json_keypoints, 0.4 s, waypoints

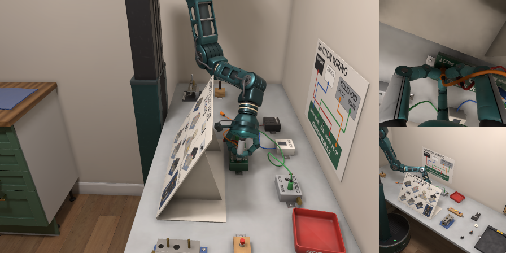R 244 -382 892, -10 -4 -99, 17 98 -6, 9, tips 0 -12 136, 13 7 135, -10 6 136. Base. Camera 161 -1221 1490, -8 86 -50, 100 8 -3
{"arm": {"points": [256.7, -377.5, 1010.9, 241.8, -396.6, 892.5, 246.7, -368.3, 890.8], "thumb": [0.0, -12.3, 135.9], "index": [12.5, 7.2, 135.5], "middle": [-9.8, 5.6, 136.2]}, "base": [0.0, 0.0, 0.000]}

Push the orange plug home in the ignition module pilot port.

{"arm": {"points": [256.8, -377.4, 1009.8, 241.0, -401.5, 891.7, 247.5, -363.7, 889.4], "thumb": [0.0, -20.4, 136.8], "index": [17.6, 10.2, 136.4], "middle": [-17.8, 9.6, 136.2]}}
